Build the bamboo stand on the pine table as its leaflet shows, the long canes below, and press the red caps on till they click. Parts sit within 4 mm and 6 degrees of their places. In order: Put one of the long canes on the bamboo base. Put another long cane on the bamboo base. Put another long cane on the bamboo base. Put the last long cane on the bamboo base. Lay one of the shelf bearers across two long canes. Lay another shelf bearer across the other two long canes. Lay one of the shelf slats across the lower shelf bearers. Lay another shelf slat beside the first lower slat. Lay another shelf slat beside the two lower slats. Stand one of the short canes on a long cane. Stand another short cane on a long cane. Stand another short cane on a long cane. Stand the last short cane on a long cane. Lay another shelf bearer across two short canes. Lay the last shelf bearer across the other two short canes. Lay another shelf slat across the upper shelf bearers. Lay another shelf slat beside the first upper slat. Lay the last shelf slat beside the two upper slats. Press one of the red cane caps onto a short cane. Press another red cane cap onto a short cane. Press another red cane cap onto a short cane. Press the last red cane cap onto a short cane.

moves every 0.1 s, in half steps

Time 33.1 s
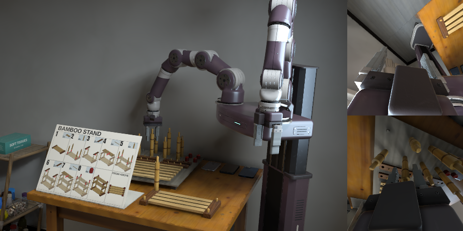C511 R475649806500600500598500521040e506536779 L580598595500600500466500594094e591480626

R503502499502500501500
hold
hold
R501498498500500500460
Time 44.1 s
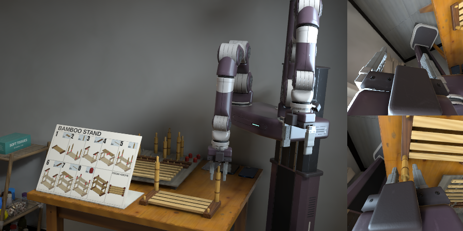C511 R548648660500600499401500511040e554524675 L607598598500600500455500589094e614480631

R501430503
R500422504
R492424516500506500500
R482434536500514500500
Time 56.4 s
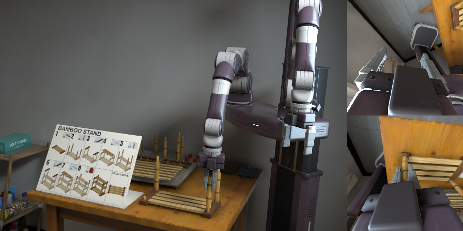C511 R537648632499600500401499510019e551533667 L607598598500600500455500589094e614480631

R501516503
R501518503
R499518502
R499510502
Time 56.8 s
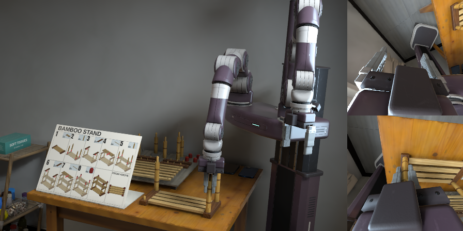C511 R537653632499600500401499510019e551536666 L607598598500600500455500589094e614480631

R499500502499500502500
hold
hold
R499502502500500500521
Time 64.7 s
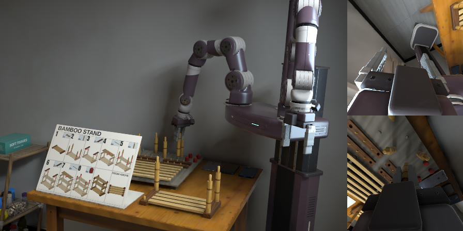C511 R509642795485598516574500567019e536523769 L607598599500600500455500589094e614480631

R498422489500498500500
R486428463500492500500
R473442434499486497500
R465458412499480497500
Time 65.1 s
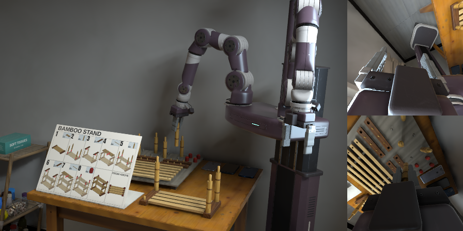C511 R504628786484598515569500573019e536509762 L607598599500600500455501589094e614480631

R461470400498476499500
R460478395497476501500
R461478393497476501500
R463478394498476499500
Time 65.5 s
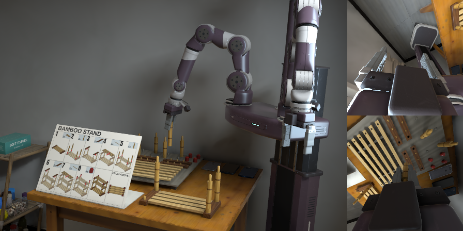C511 R496623767483598513557499582019e535505748 L607598598500600500455501589094e614480631

R462480396498476499500
R460480395497476501500
R461480393497476501500
R464484392498478499500
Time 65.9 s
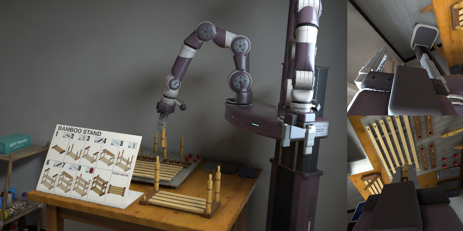C511 R487618742481598510540499592019e534502736 L607598598500600500455500589094e614480631

R466488391498478499500
R468494392496480499500
R471500391496482500500
R475508390497484501500
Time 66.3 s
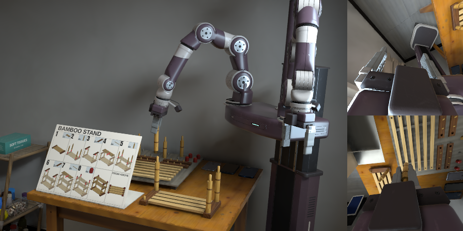C511 R479618719480598507527499596019e530504724 L607598598500600500455500589094e614480631

R479514390497484501500
R483520391498486499500
R485528392498488499500
R488534395497492501500
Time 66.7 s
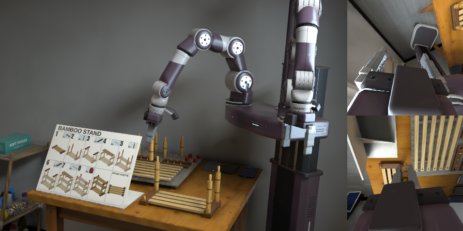C511 R475623695480598505518499598019e526511712 L607598598500600500455500589094e614480631

R492538397497492501500
R496540396
R496540398497494501500
R496542398497494501500
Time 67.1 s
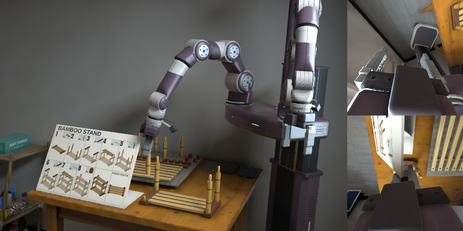C511 R474631676480598504515499599019e523522698 L607598598500600500455500589094e614480631

R497540401497494501500
R497534418497494501500
R498526437
R500512466
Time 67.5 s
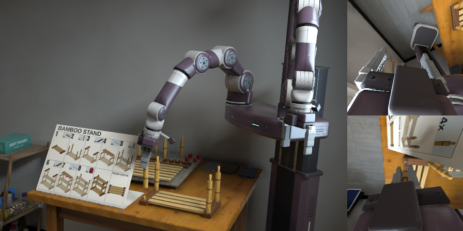C511 R473639657480598503511499599019e523533688 L607598598500600500455500589094e614480631

R502504490
hold
hold
hold
hold
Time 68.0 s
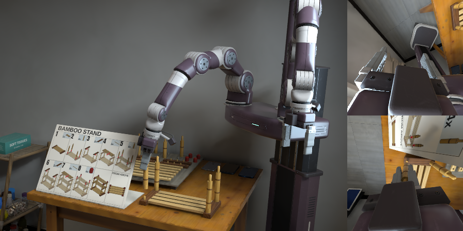C511 R473639656480598502511500599019e523534687 L607598598500600500455500589094e614480631

R498518506499500502500
R496536509
R496538509
R500530504499498502500
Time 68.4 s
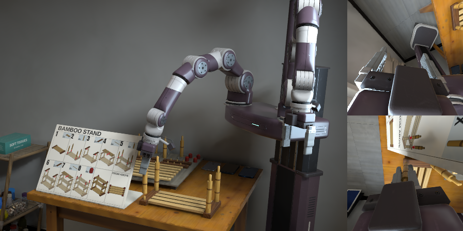C511 R472644657479598502511500599019e521539687 L607598598500600500455500589094e614480631

R501524503
R502518501
R501518503
R501518503
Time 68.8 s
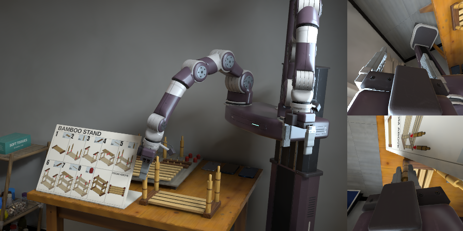C511 R472650657479598502510500599019e521543686 L607598598500600500455500589094e614480631

hold
hold
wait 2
R499500502500500500521
hold
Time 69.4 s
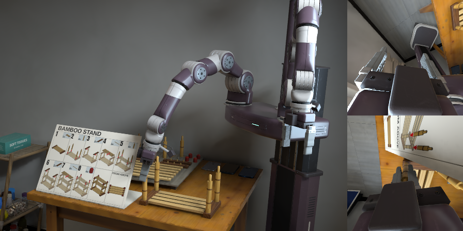C511 R472652657478598502510500599021e521544686 L607598598500600500455500589094e614480631

hold
hold
R506484502
R511460500
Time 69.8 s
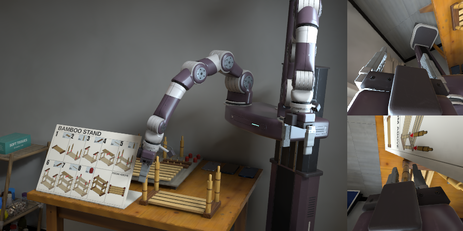C511 R472651657478598502510500599040e521543686 L607598598500600500455500589094e614480631

R515438499
R517428500
R517426506
R516426515501502498500
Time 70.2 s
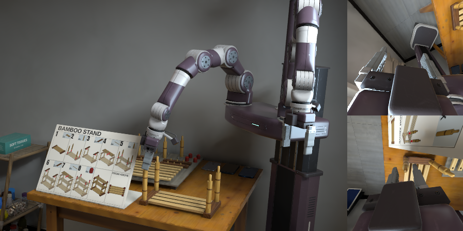C511 R476637657478597502510501599040e525531688 L607598598500600500455500589094e614480631

R512444541
R506470575500504496500
R499492600500504496500
R495506609500504494500
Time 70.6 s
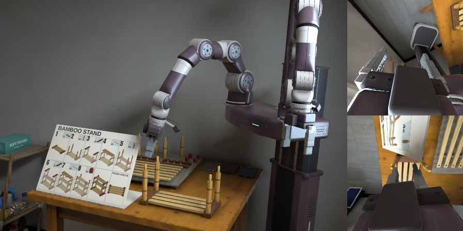C511 R477629668479598502512501599040e526520696 L607598598500600500455500589094e614480631

R494512613500504494500
R494514613500504496500
R495518609500504496500
R493518609500506496500
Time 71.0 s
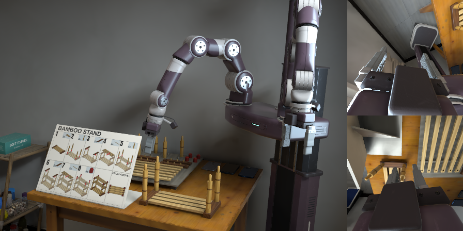C511 R475633694484599501515501599040e521518709 L607598598500600500455500589094e614480631

R493520610501506496500
R493524610501504496500
R493526610500504494500
R491526610500506494500
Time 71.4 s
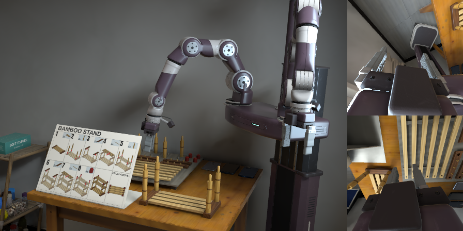C511 R474638718487599501518501598040e515520723 L607598598500600500455500589094e614480631

R489528609500506496500
R490530607501506496500
R490530607501504496500
R488532606500504496500
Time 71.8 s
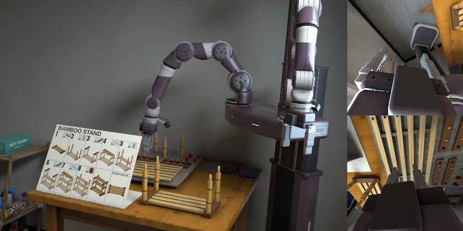C511 R472643738491600501522501598040e510526737 L607598598500600500455500589094e614480631

R488532605500506496500
R488534606501506496500
R488532606501504496500
R488532605501506496500
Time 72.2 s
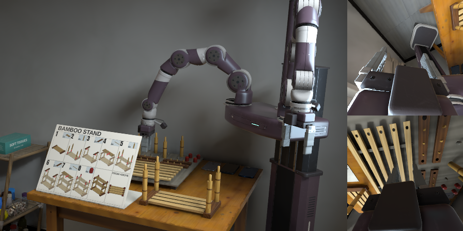C511 R469652763496600500525501597040e508536752 L607598598500600500455500589094e614480631

R488534605501506496500
R488534605500504496500
R490530595500504496500
R490524577501504498500
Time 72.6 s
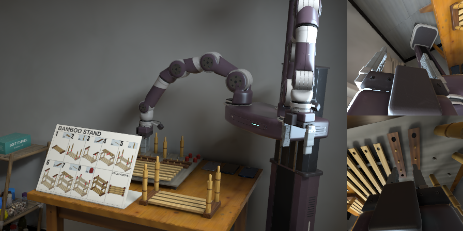C511 R467659785500600499529501596040e507549765 L607598599500600500455500589094e614480631

R494514549
R500504523
hold
hold
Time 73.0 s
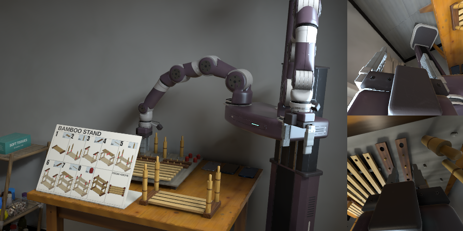C511 R466661792500600499530501596040e508553769 L607598599500600500455500589094e614480631

R501498498
hold
R502500501
R504506501502502501500
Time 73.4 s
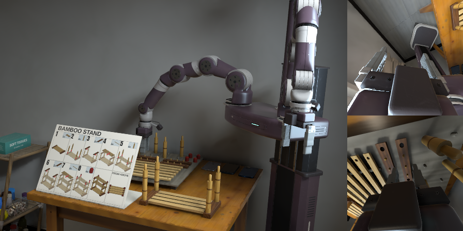C511 R466661792500600500530500596040e508553769 L607598599500600500455500589094e614480631

R504512500
R504516500502502501500
R503520499
R500528500
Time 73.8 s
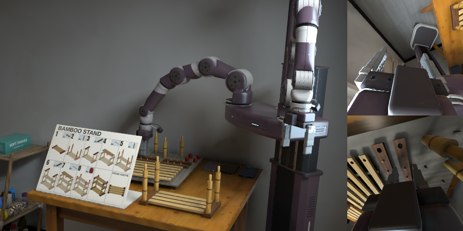C511 R466665792500600501531499595040e508557769 L607598598500600500455500589094e614480631

R500534500
R503526499
R503512499
hold
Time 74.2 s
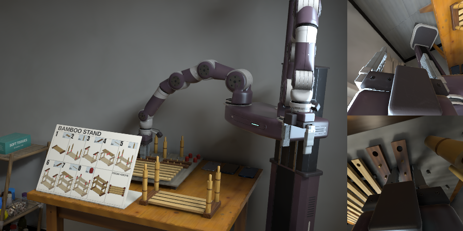C511 R466671792500600501531499595040e508562769 L606598599500600500455500589094e614480631

hold
hold
R503500499500500500460
hold
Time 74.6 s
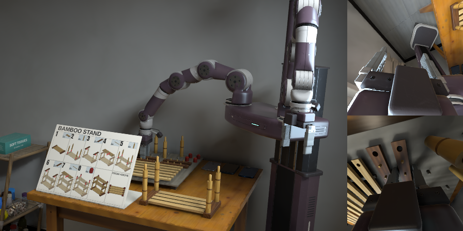C511 R466671792499600501531499595039e508562769 L607598598500600500455500589094e614480631

hold
R502498501
hold
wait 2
R501474498
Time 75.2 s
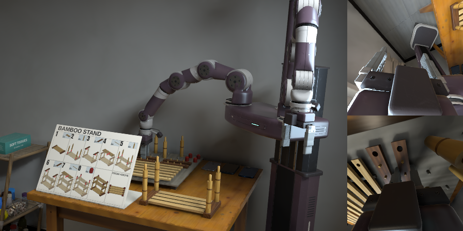C511 R466670792500600501531499595027e508562769 L607598599500600500455500589094e614480631

R501448498
R505442491500496500500
R515448478501492498500
R528462449501486498500
